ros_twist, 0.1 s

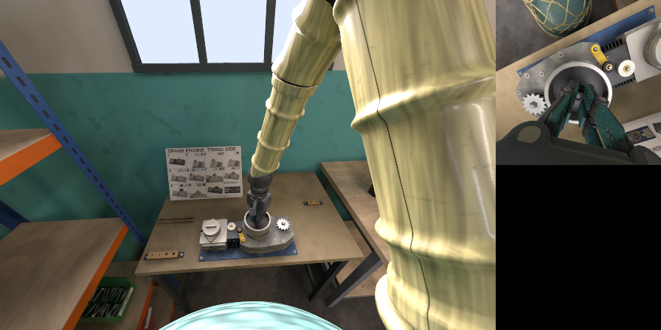R 549 -78 975, 0 0 -100, 66 75 1, 13. Camera 136 -7 1575, 79 -6 -61, -7 -100 0

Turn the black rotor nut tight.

twist: {linear: {x: 0.000, y: 0.000, z: 0.000}, angular: {x: 0.00, y: 0.00, z: 0.00}}
gripper: {position: 0.024}
